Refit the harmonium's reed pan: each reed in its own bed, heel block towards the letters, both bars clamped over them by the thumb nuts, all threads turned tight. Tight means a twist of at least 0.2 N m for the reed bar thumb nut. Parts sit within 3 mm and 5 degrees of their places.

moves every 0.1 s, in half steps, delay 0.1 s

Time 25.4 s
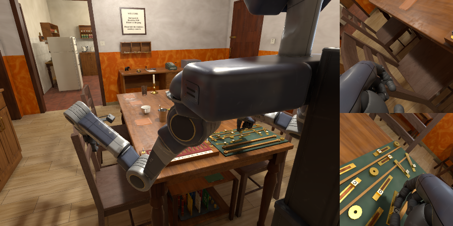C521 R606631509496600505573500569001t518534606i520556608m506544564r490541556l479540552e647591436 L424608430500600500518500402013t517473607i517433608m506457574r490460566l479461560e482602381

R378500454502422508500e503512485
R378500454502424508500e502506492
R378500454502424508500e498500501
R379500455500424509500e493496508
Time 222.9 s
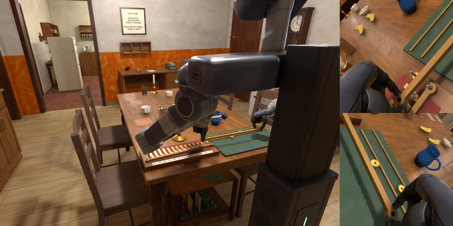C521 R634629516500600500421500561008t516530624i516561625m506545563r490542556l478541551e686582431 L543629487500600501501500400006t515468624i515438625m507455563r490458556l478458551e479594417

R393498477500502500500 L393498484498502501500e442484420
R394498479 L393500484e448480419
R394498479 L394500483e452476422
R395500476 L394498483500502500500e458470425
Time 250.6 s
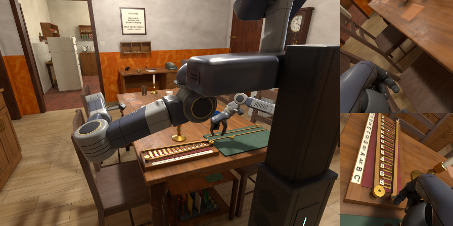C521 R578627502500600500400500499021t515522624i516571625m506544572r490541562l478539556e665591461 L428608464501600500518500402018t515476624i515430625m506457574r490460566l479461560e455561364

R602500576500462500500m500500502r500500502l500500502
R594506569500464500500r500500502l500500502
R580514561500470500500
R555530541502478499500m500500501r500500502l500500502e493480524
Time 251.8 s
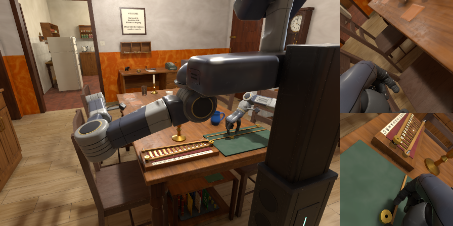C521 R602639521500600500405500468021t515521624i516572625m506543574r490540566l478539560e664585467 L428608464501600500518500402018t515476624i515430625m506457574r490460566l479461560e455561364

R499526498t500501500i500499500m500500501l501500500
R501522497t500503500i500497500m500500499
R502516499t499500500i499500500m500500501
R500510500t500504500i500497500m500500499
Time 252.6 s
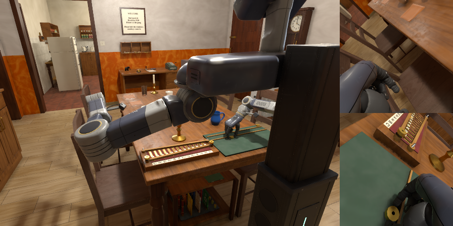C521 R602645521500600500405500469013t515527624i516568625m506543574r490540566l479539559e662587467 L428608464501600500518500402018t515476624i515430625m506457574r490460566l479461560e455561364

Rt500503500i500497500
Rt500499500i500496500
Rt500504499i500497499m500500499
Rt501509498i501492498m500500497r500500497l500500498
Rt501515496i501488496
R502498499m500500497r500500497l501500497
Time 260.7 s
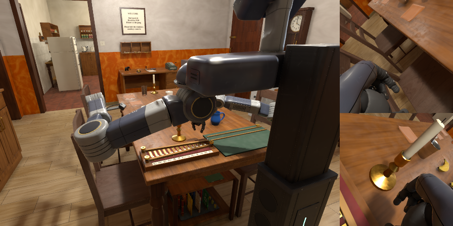C521 R553627515500600500430500572021t514522624i515571626m507544574r490540566l478539559e647589475 L428608464501600500518500402018t515476624i515430625m506457574r490460566l479461560e455561364

R620500552500514500500e575496463
R620500552500514500500
R620498552499514498500
R620498552499514498500
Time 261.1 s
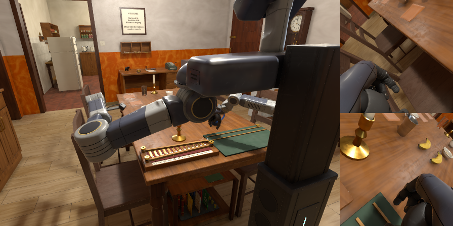C521 R576627525500600500437500578021t514522624i515571626m507544574r490540566l478539559e659588468 L428608464501600500518500402018t515476624i515430625m506457574r490460566l479461560e455561364

R620500552500514500500e548486467
R621500554500514500500e543482471
R620500552500514500500e535482476
R619498553500514500500
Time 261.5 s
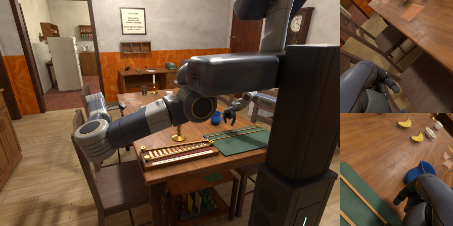C521 R606627539500600500447500585021t514522624i515571626m507544574r490540566l478539559e672585459 L428608464501600500518500402018t515476624i515430625m506457574r490460566l479461560e455561364

R619498553500514500500
R620498552502512499500
R620500550502514499500e516480500
R618500551500514500500e513474511
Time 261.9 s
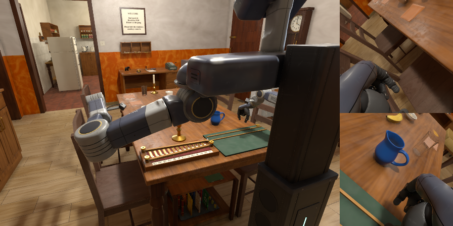C521 R633627551500600500457500590021t514522624i515571626m507544574r490540566l478539559e677581457 L428608464501600500518500402018t515476624i515430625m506457574r490460566l479461560e455561364

R618498551500514500500e505476518
R611502548502514499500e498480522
R600510543502512499500
R571526529502508499500
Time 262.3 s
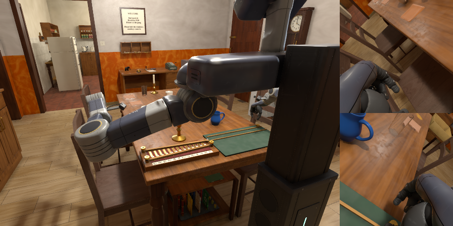C521 R658628562500600500466500594021t514522624i515571626m507544574r490540566l478539559e676577461 L428608464500600500518500402018t515476624i515430625m506457574r490460566l479461560e455561364

R541538516
R519536505499502498500
R505526502
R499514498
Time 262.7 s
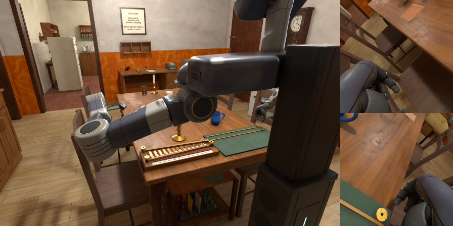C521 R664636564500600499468501595021t514522624i515571626m507544574r490540566l478539559e673578464 L428608464501600500518500402018t515476624i515430625m506457574r490460566l479461560e455561364

hold
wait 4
R499498498
hold
hold
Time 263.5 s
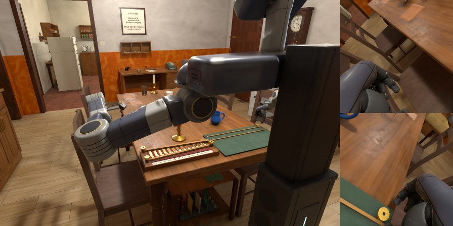C521 R663637564500600499468501595021t514522624i515571626m507544574r490540566l478539559e673579464 L428608464501600500518500402018t515476624i515430625m506457574r490460566l479461560e455561364

R496512500503492501500
R492524502503484501500t501501500
R494524501500486500500
R498520501i500499500
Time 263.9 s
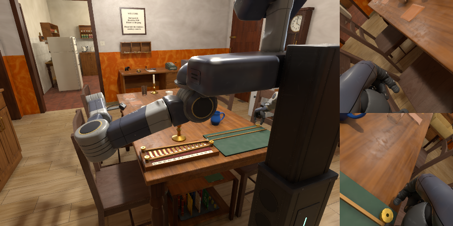C521 R662641565500600500460500592020t515523624i515571626m507544574r490540566l478539559e671580465 L428608464501600500518500402018t515476624i515430625m506457574r490460566l479461560e455561364

R501516497500498500500
R501512497t500504500i500494500
Rt500505500i500494500
Rt500505500i500493500
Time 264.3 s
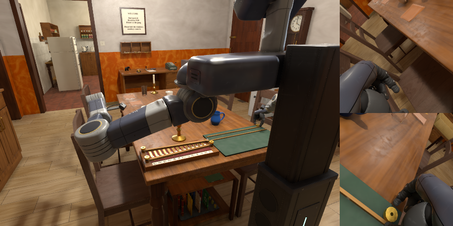C521 R662644565500600500459500591017t515524624i515568626m507544574r490540566l478539559e670580466 L428608464501600500518500402018t515476624i515430625m506457574r490460566l479461560e455561364

Rt500505500i500493500
Rt500505500i501493500
Rt500503499i501495498
Rt500509497i501490496m500500498r500501498l501501499
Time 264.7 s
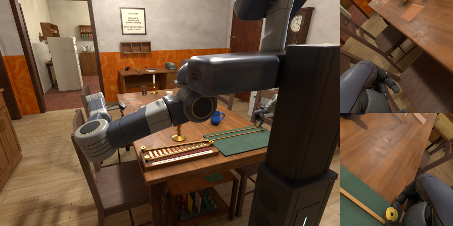C521 R662643565500600500459500591012t515527625i516563626m507544574r490540566l478539559e669580466 L428608464501600500518500402018t515476624i515430625m506457574r490460566l479461560e455561364

Rt501515496i502486495m500500497r500500497l501501497
Rt501516496
R501496497i502487496m500500497r500500497
R501490497m500500497r500500497l500500498
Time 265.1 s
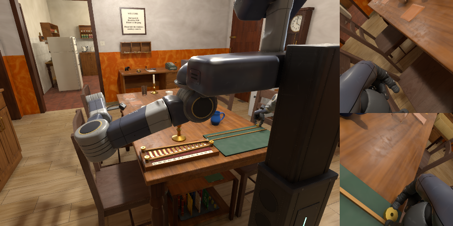C521 R662643565500600500459500591009t515529624i516561625m507544571r490540563l479540556e670580466 L428608464501600500518500402018t515476624i515430625m506457574r490460566l479461560e455561364

R501476497m500500497l500500498
R501460497t501511497i502487496m500500497r500500497l500501498e517484497
R495444496e522478495
R484438488t502513496i502489497m500500497r500501497l500501498
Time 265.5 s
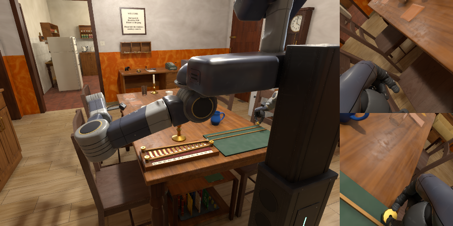C521 R662635565500600500459500591005t514531624i516557624m507544567r490540560l479540554e673578465 L428608464501600500518500402018t515476624i515430625m506457574r490460566l479461560e455561364

R460448474500498500500
R436466460500496500500m500500497l500501498
R414484445500496500500r499501498l500501498e513518465
R399496437498496501500e508520466
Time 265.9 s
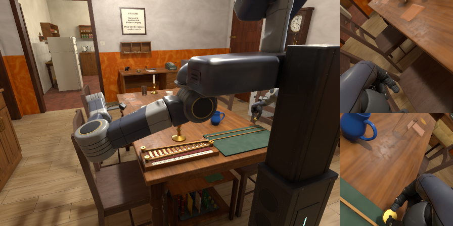C521 R648627556501600501457500590005t514531624i517557625m507544564r490541557l478542552e677579458 L428608464501600500518500402018t515476624i515430625m506457574r490460566l479461560e455561364

R394498433498494501500i501490496m500501499e502522474
R394498433498494501500t503514495r500502499e496524480
R394498433501494502500e492522486
R392500434501494502500e487522493
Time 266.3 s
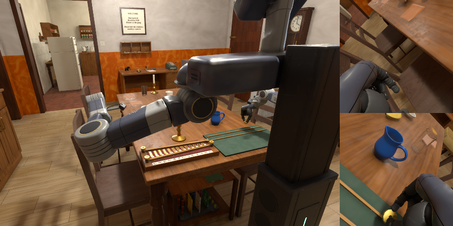C521 R624627542500600501454500589005t514531624i516557624m507545563r490543556l478542551e677584452 L428608464501600500518500402018t515476624i515430625m506457574r490460566l479461560e455561364

R394500433498496501500e480522502
R394498433498496501500
R395498435500494500500
R395500435500494500500
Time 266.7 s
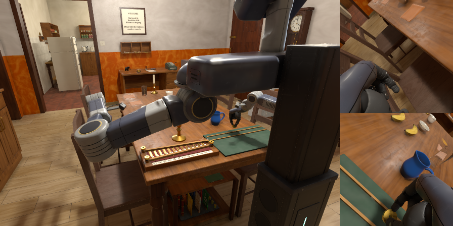C521 R603627529500600500451500587005t515531624i516557624m507545563r490543556l478542551e673589452 L428608464501600500518500402018t515476624i515430625m506457574r490460566l479461560e455561364

R394500433498494501500e460520527
R396500432498494501500e454516532
R397500434500496500500e444518536
R398500436500496500500e436518538
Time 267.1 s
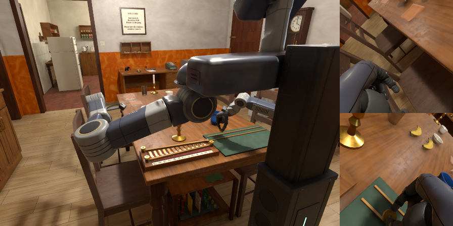C521 R576627512500600500447500585005t515531624i516557624m507545563r490543556l478542551e661595459 L428608464501600500518500402018t515476624i515430625m506457574r490460566l479461560e455561364

R408502441500494500500e438516532
R424504451e443512525
R452508467e462508514
R477508483
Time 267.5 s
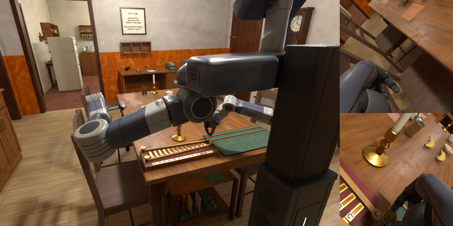C521 R559628502500600500445500584005t515531624i516557624m507545563r490543556l478542551e649598465 L428608464501600500518500402018t515476624i515430625m506457574r490460566l479461560e455561364

R493504492
R501500497501498502500t503514496i501491497
hold
hold
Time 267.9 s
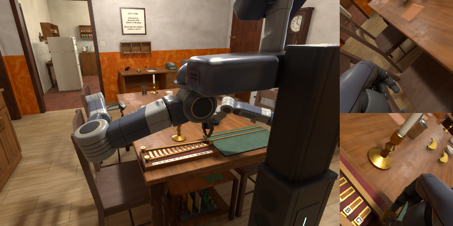C521 R558629501500600500444500583005t515531624i516557625m507545563r490543556l478542551e648598465 L428608464501600500518500402018t515476624i515430625m506457574r490460566l479461560e455561364

hold
hold
R504500500
hold
R504498500
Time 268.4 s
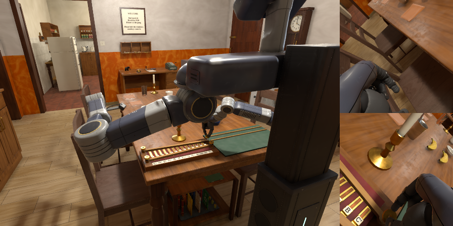C521 R558629501500600500444500583005t515531624i516558625m507545563r490543556l478542551e649598465 L428608464501600500518500402018t515476624i515430625m506457574r490460566l479461560e455561364

hold
hold
hold
R502500499496500497500
R501500502493500495500
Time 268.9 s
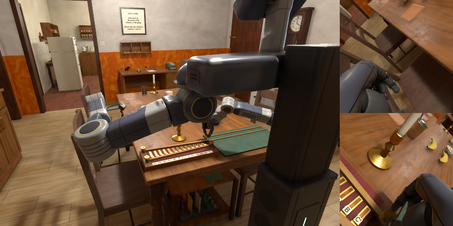C521 R559629501501600499444501583005t515531624i516558625m507545563r490543556l478542551e648598465 L428608464501600500518500402018t515476624i515430625m506457574r490460566l479461560e455561364

R499500503487500493500
R498498505483500491500
R497498504483500489500
R497500504483500491500
